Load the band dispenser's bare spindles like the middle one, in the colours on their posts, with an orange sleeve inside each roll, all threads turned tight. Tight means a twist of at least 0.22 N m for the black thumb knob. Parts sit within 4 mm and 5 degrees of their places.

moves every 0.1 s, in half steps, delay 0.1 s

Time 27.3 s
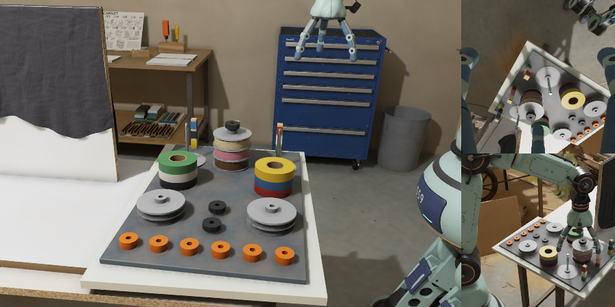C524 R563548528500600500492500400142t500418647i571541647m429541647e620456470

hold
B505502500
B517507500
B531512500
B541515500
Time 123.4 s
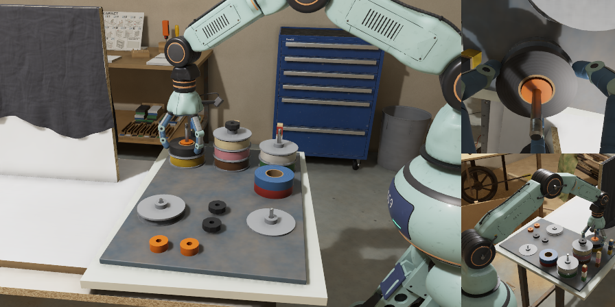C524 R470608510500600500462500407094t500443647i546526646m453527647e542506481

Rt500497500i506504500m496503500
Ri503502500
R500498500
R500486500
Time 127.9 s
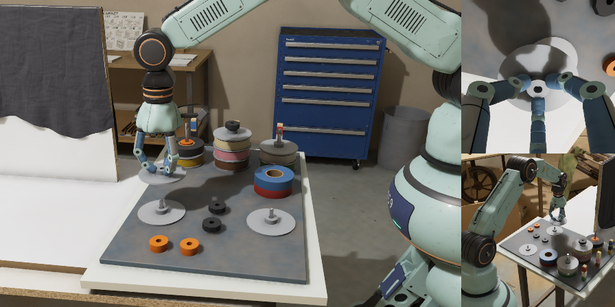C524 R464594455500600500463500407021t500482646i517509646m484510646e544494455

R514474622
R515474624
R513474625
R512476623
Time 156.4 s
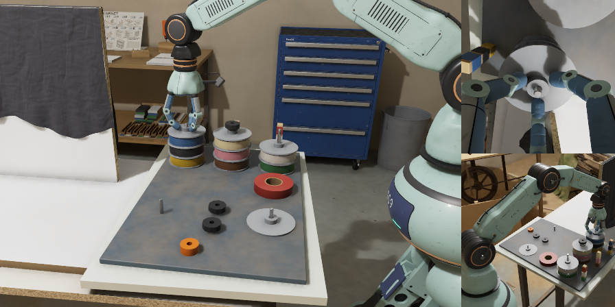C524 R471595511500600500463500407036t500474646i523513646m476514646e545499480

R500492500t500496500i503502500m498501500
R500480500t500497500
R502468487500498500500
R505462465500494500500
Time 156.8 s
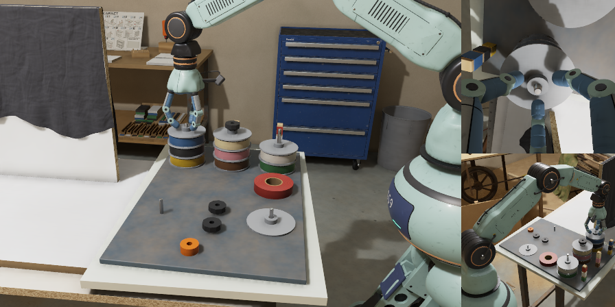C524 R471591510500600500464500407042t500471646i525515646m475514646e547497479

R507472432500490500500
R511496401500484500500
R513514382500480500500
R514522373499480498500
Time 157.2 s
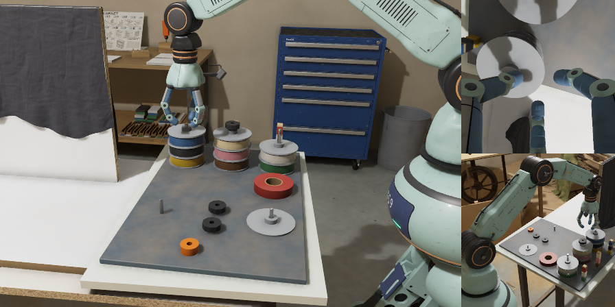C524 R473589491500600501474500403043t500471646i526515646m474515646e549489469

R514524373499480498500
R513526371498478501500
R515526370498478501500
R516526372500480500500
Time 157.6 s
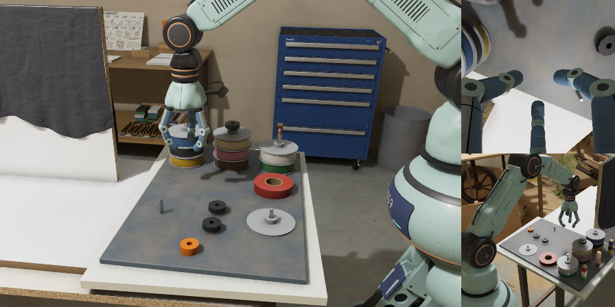C524 R476594466500600500488500401043t500471646i526515646m474515646e550486457

R514524373500480500500
R511524372497478499500
R514526373497478499500
R514526375498480501500
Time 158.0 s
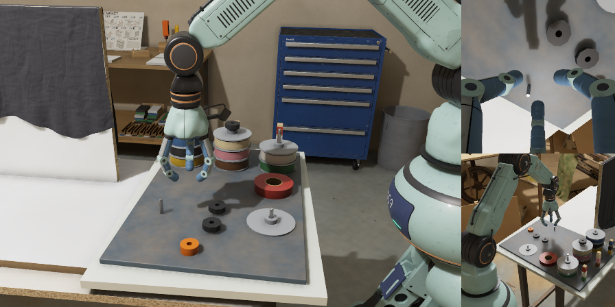C524 R479600435500600500505500400043t500471646i526515646m474515646e549487444

R514526381498480501500
R510524393500482500500
R507522422500488500500
R505522454498492501500
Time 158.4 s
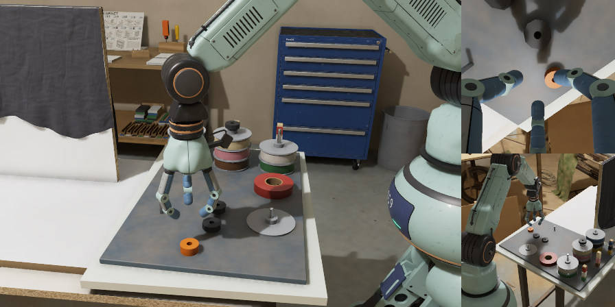C524 R481605412500600501518501402043t500471646i526515646m474515646e548491432

R502518480
hold
hold
hold
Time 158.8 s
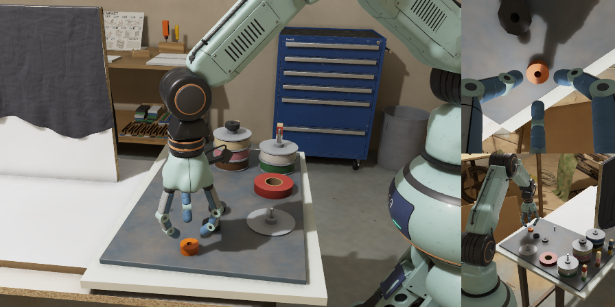C524 R481607409500600500519500402043t500471646i526515646m474515646e547492431

hold
R501510502
R501522502
R501536502
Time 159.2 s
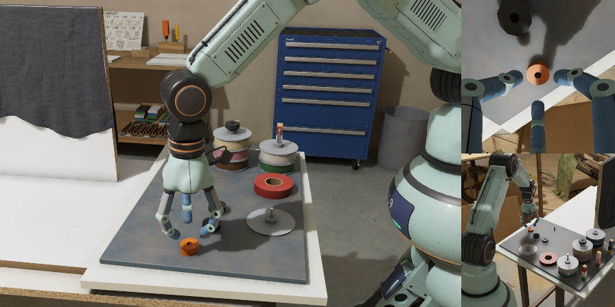C524 R481610410500600500519500402043t500471646i526515646m474515646e547493431

R498544501t500504500i496498500m504498500
R498538501
R500526500t500505500i496498500m504498500
R500512500500500500500t500504500i496498500m504498500
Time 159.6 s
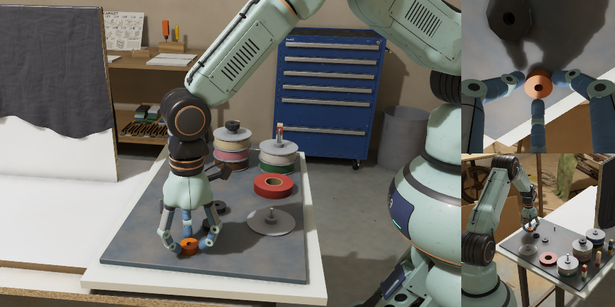C524 R481618410500600500519500402034t500475646i522513646m478513646e544498430

Rt500504500i496498500m504498500
Rt500504500i496498500m504498500
Rt500502499i497498499m503498499
R501498502t500506497i492495496m508495496
R501488502t500510495i487492493m513492493
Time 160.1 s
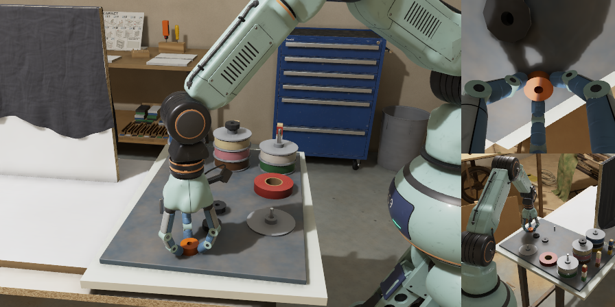C524 R481618410500600500519500402031t500477647i521512647m479512647e544498430

R504474505i487492493m513492493
R515456525t500510496
R528444550i488493494m512493494
R542446579
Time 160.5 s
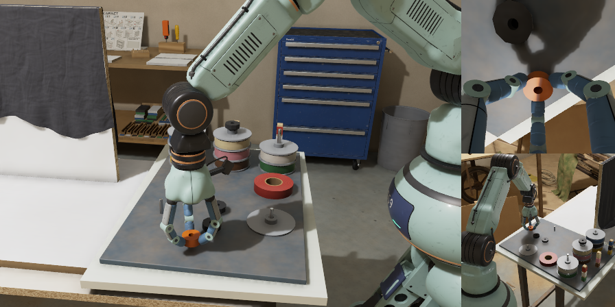C524 R484609415500600500519500402028t500478646i520511646m481511646e548490434

R555458600
R560466608
R561468610
R560468608
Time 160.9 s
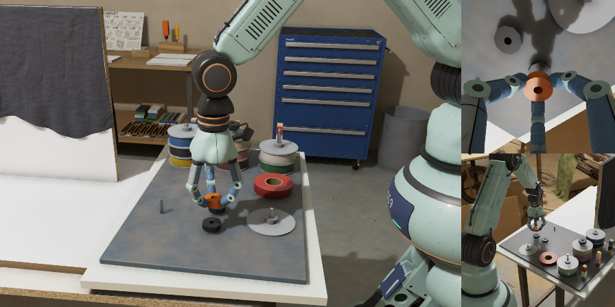C524 R495602435499600499519500402028t500478646i519511646m481511646e558477446

R561468610
R561468610
R561468612
R559470611
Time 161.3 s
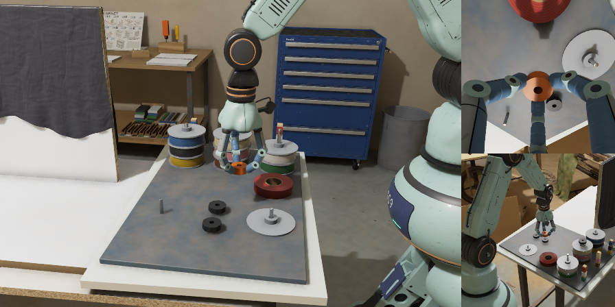C524 R510594461499600499519500402028t500478646i519511646m481511646e570468456

R558470609
R558470607
R558470607
R558470607
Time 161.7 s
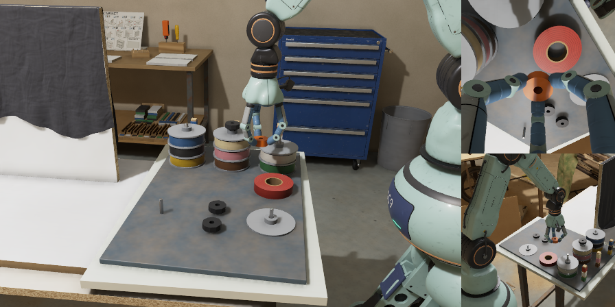C524 R521588482499600499519500402028t500478646i519511646m481511646e580463463

R552474596
R540488575
R526504550
R511516526
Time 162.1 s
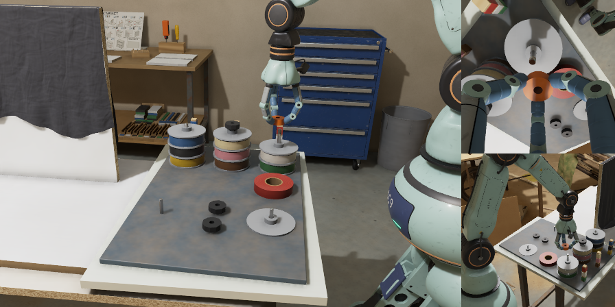C524 R532585501500600500519500402028t500478646i519511646m481511646e585462468

R503520509
R501514502
Ri489492495
hold
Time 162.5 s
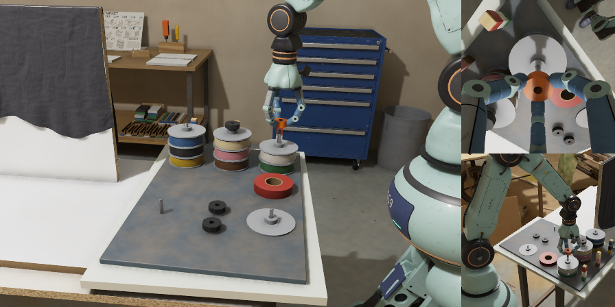C524 R533588503500600500520500402028t500478646i520511646m481511646e583463469

hold
R500502500
R500506500
R500510500
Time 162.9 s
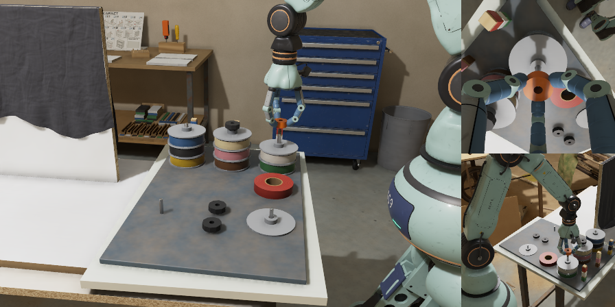C524 R533588503500600500520500402028t500478646i520511646m481511646e583463469

R500510500
R500510500
R500510500
R500508500
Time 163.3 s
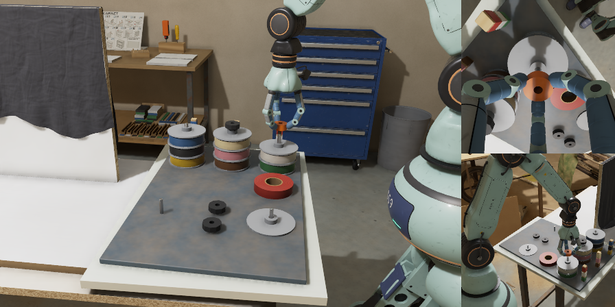C524 R533590503500600500520500402028t500478646i520511646m481511646e582464470

R500508500m511492495
R499510498
R499510498
R500510500
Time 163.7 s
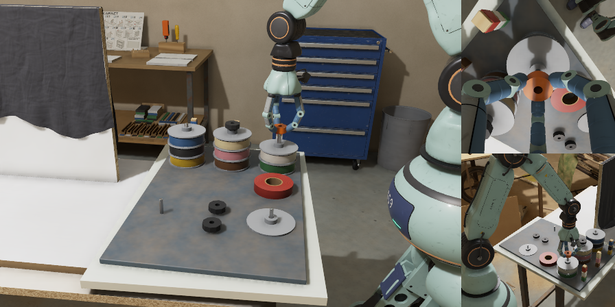C524 R533592502500600500519500402029t500478646i520511646m481511646e581464471

R501510502
R500508500
hold
R500500500
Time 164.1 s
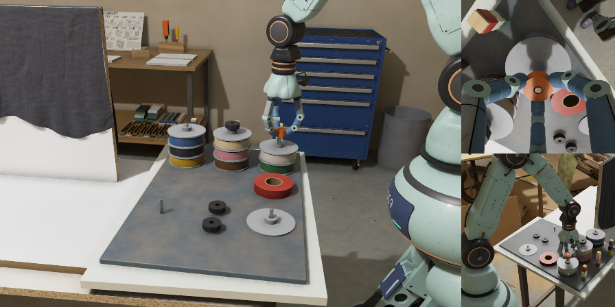C524 R533594503500600500519500402029t500478646i520511646m481511646e580465471

hold
hold
R500510500
R500520500
R500524500
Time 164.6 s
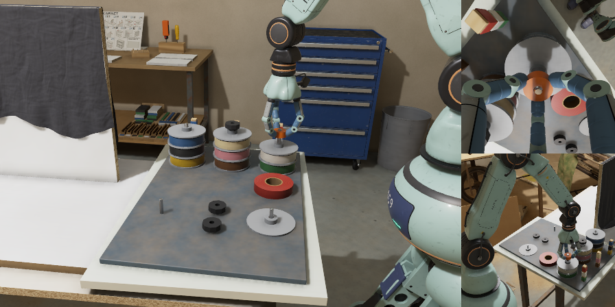C524 R533597503500600500519500402029t500478646i520511646m481511646e578466472

R500522500t500508497i491494496m508494496
R500514500t500503499i497498499m503498499
R500508500t500499500i501501500m499501500
Rt500497500i503502500m497502500
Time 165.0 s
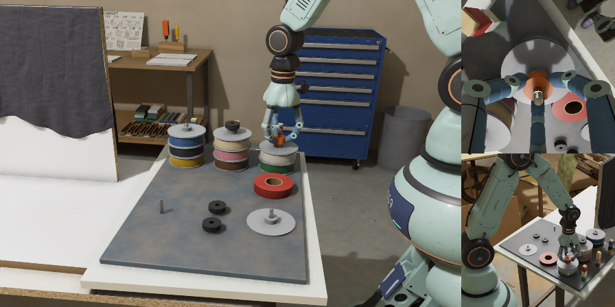C524 R533600503500600500520500402031t500476646i521512646m479512646e576467473

Rt500495500i504502500m496502500
hold
hold
R500486500t500498500i502501500m498501500
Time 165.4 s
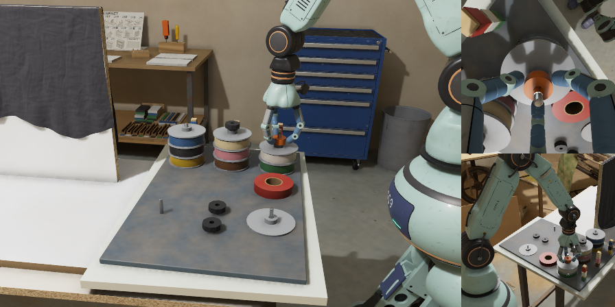C524 R533600503500600500520500402039t500472646i524513646m476513646e576467473

R499472498t500494500i505503500m495504500
R499454490t500482500i515509500m485509500
R497446473500498500500t500472500i524515500m475515500
R490460440500494500500t500475500i522513500m477513500
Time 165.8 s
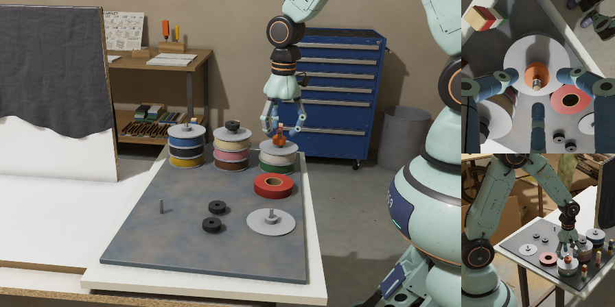C524 R532591500500600500520501402070t500455647i537521647m463521647e582463469

R484490410499490498500
R481522394497490499500
R482546396498490501500
R485564419498492501500
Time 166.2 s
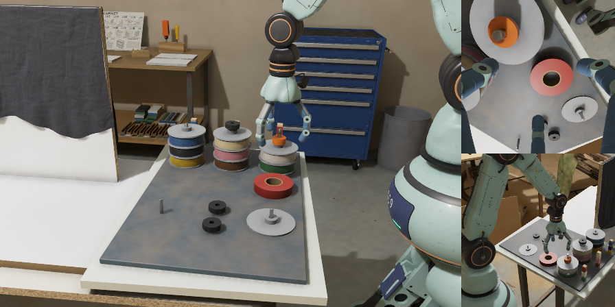C524 R528595477500600500528500404102t500440647i551529647m449530646e580463462

R492570446498496501500
R495560472
R499540490
R502520499
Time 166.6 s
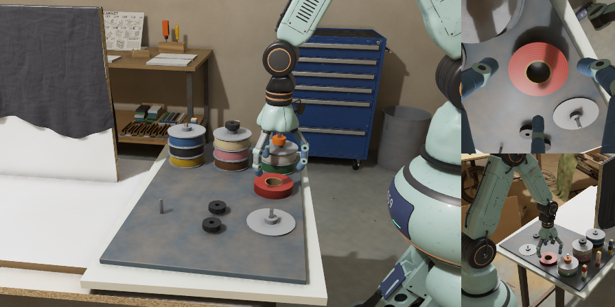C524 R527606472500600500529500404102t500440647i551529647m448530646e570468461

hold
R500500500
hold
hold
R500510500
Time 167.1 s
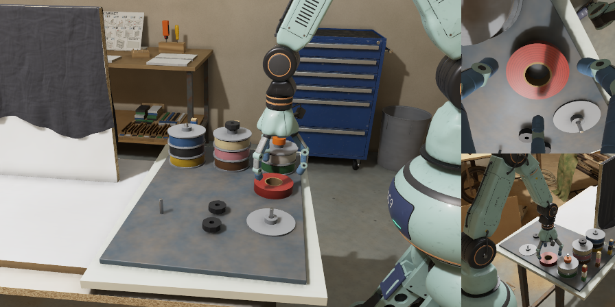C524 R527607471500600500529500404102t500440647i551529647m448530646e570469461

R497522499t500507500i496498500m505497500
R497536499
R497542499i496498500
R499538498i496497500m505497500
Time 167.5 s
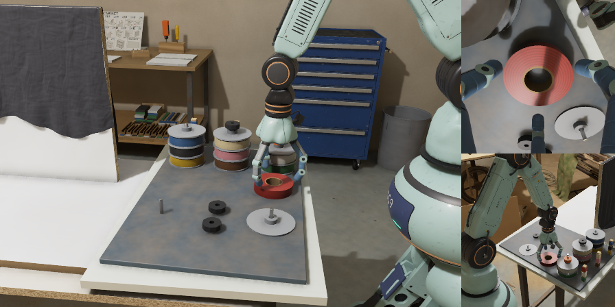C524 R527613471500600500529500404092t500447647i548528647m453527646e564473462

R499526498i496497500m505497500
R500512500t500497500i499499500m501499500
Rt500503500i492496500m507496500
R500502500t500509500i486493499m514492499
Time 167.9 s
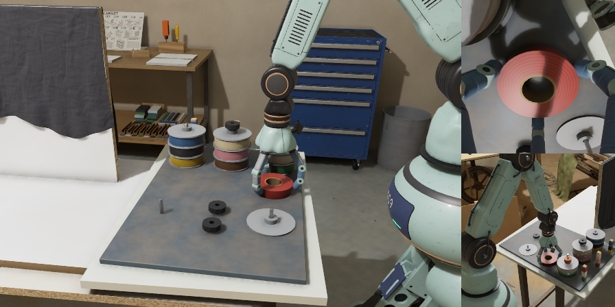C524 R527617471500600500529500404090t500446647i546526647m454526646e562475463

Rt500513499i481490498m519490498
R500500500
R500490500
R500474500
R500448500
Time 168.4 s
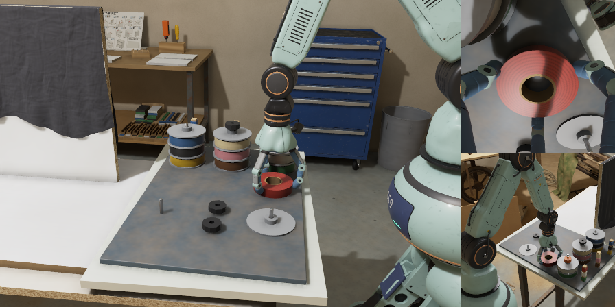C524 R527613471500600500529500404088t500447647i545526647m455525647e564473462

R501426502
R503406514
R506398530500502500500
R512410559500506500500
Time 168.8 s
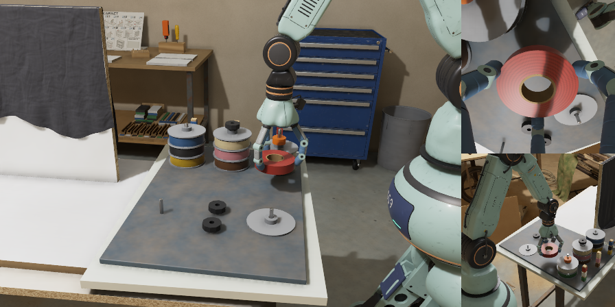C524 R527595474499600500528500404088t500447647i545526647m455525647e579464460

R514428586499508498500
R516446598501508497500
R516460598502508499500
R516480583502508499500
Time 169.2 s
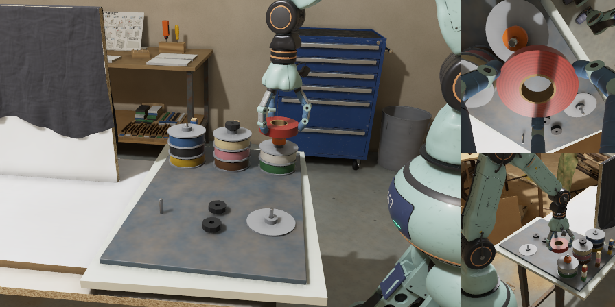C524 R531583494500600500522500403088t500447647i545526647m455525647e587460464

R511504562500506500500
R505532534
R502548512
R501546502
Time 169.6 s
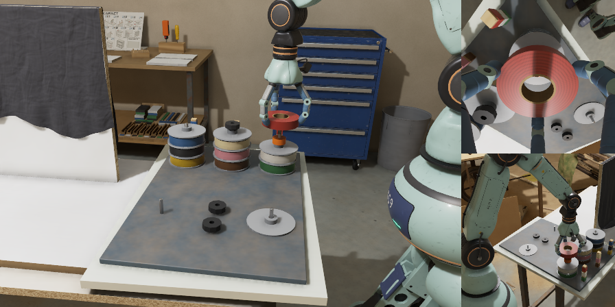C524 R533588502500600499520499402088t500447647i545526647m456525647e583463469

R499528498
R499514498
hold
hold
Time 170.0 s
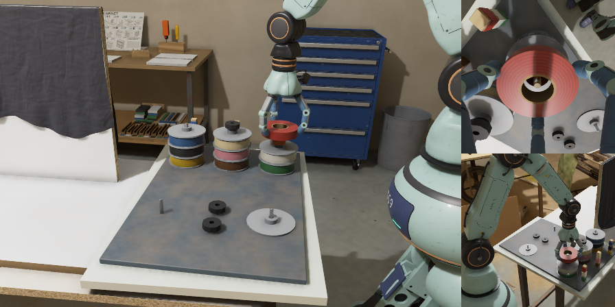C524 R533592502500600500520500402088t500447647i545526647m456525647e581464471

hold
R501502502
R501506502
R500512500
R502518499
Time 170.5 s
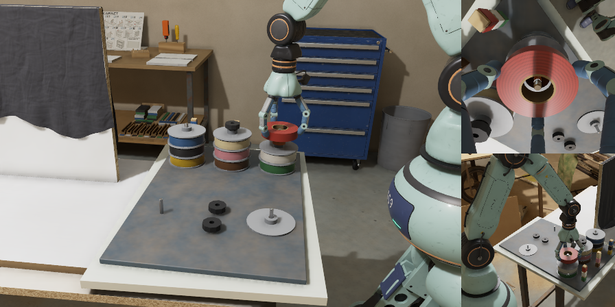C524 R533594502500600500520500402088t500447647i545526647m456525647e580465471

R502524499
R500528500
R498524501
R500518500t500509500i487493499m513493499
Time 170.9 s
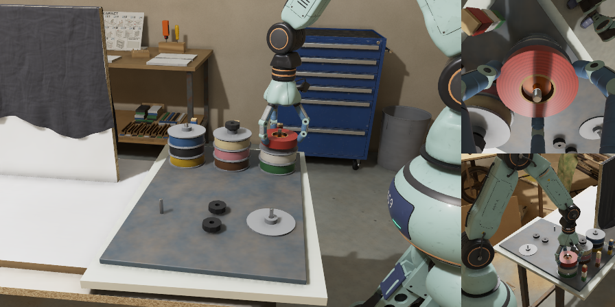C524 R533599502500600500520500402088t500447647i545526647m456525647e577467473

R500510500t500503500i495498500m504497500
R500504500t500499500i501501500m499501500
Rt500497500i503502500m497502500
Rt500495500i504502500m496503500
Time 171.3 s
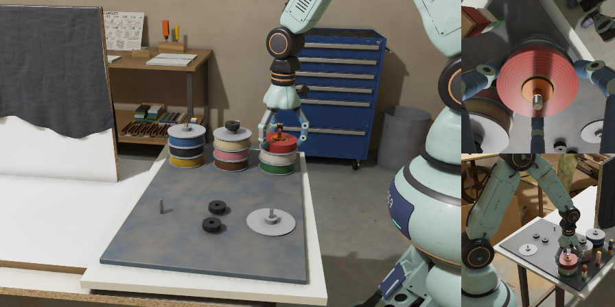C524 R533601502500600500520500402092t500445647i547527647m454526647e576468474

Rt500494500i506503500m494504500
Rt500497500i504502500m496503500
hold
R500498500i500501500
R500488500
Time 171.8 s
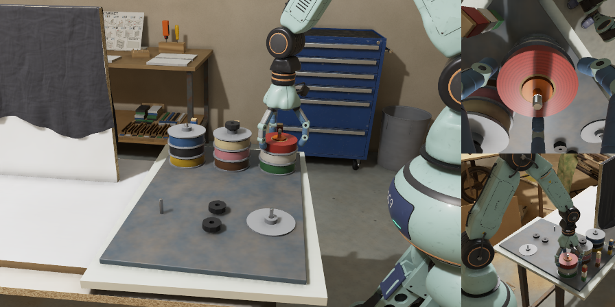C524 R533600502500600500520500402102t500440647i552529647m449530647e576468474

R500474500t500509500i495498500m505497500
R501452497t500513500i490494500m510494500
R499436490t500511500i490494500m510494500
R495442466t500506500i490494500m510494500
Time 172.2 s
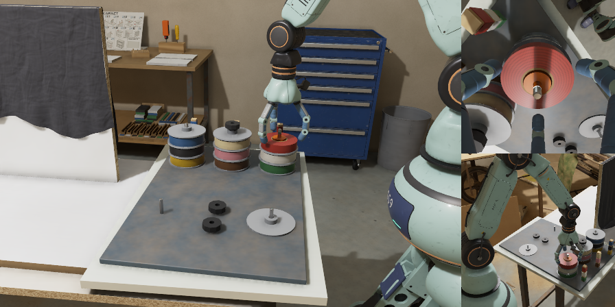C524 R533593502500600500520500402087t500450647i545526647m455526647e582464470

R490464440t500503500i490494500m510494500
R485494412t500510500i490494500m510494500
R484518396t500512500i489494500m511494500
R484532385t500512500i489494500m511494500
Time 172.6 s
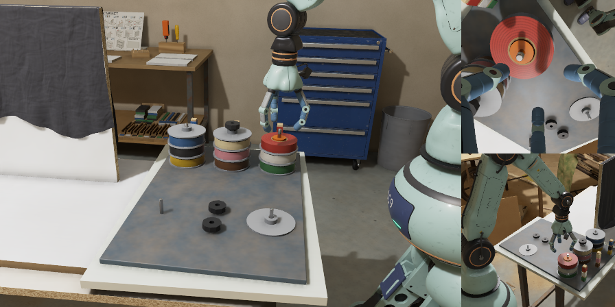C524 R530588487500600500520500402064t500458647i534520647m466519647e584461462

R484536385500500500500t500513500i490495500m509495500
R483538383t500504499i496498499m504498499
R482538386t500508498i491494497m509494497
R482540384t500503499i497498499m503498499
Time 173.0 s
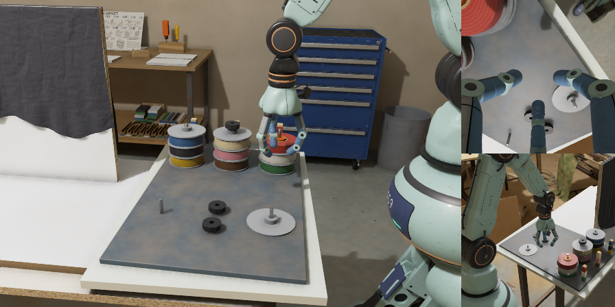C524 R526596459500600501520501402039t500471646i523514646m476514646e578464454

R483540389t500507498i492495497m508495497
R485538400t500500501i502501501m498501501
R487534418t500502500i497498500m503498500
R491528448t500498501i504503502m496503502
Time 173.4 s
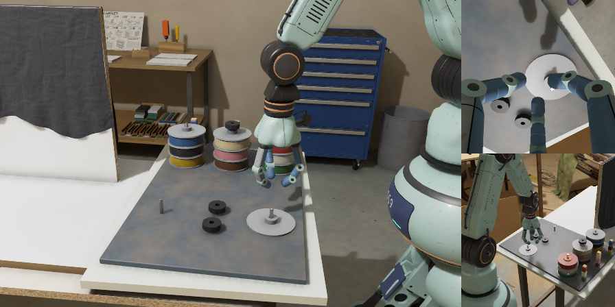C524 R523603440500600501520501402030t500475646i520511645m480511645e570468446

R495522474t500499501
R499514492
hold
hold
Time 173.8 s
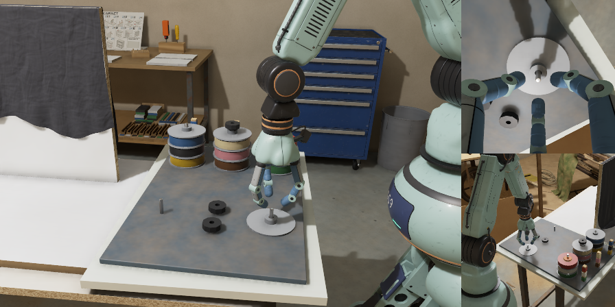C524 R522607434500600500520500402036t500474647i522513646m478513646e567470444

hold
R500510500
R498522501
R498536501
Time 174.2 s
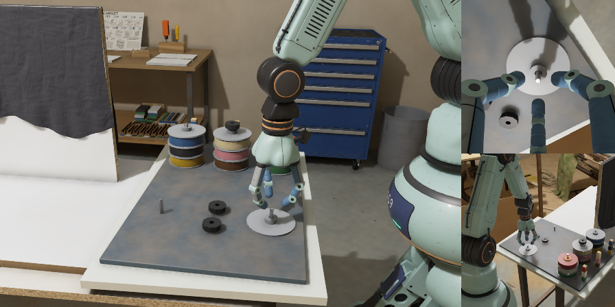C524 R522609435500600500520500402036t500474647i522513646m477513646e565472444

R498544501t500505500i496497500m504498500
R500538500
R500524500t500505500m504498500
R500512500t500505500i496498500m504497500
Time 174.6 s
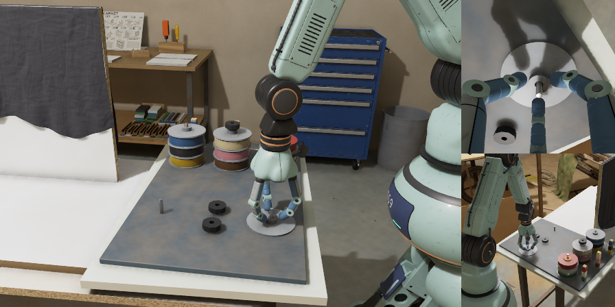C524 R522617435500600500520500402029t500478647i520511646m480512646e560476443

Rt500505500i496498500m504497500
Rt500505500i496498500
Rt500503498i497498498m503498498
R500498500t500506496i492495495m508495495
